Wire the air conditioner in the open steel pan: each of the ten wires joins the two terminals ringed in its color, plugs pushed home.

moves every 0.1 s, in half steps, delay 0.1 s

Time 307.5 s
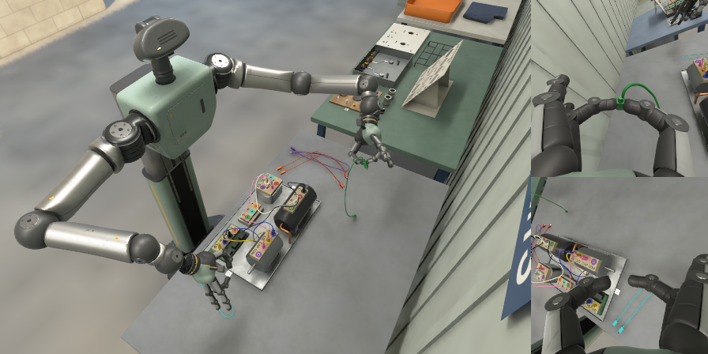C550 R457751368561578517487531406022t500479629i523601631m500519630r477603629e340682370 L569715447472532409423549541007t500514629i523422646m500490631r477422645e527701554

L400554504515536519500t500494497m500510494e509470485
L404550503517534515500t500493496m500512493e505468482
L396556504519534513500i500501500m500511493r500501500e505478476
L394560506519532511500e503488476
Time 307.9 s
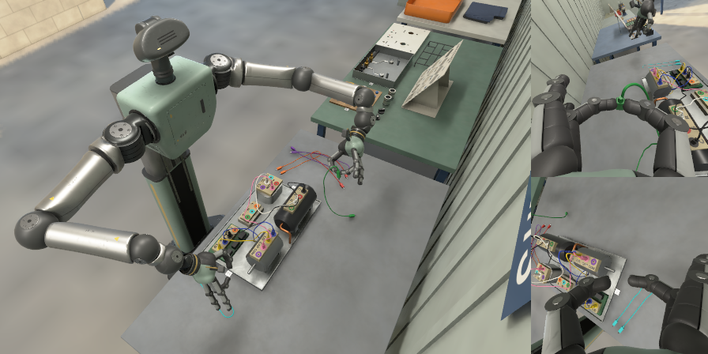C550 R457751368560578518487531406022t500479629i523601631m500519630r477603629e340683370 L550725446448535422430534562007t500514629i523422646m500490631r477422645e528696553

L396566506521528509500t500494497m500510494e503498474
L404566507522524505500i500499500e502502472
L416572509522522501500e500500470
L436572508518518499500t500493496m500511493r500499500e500502464
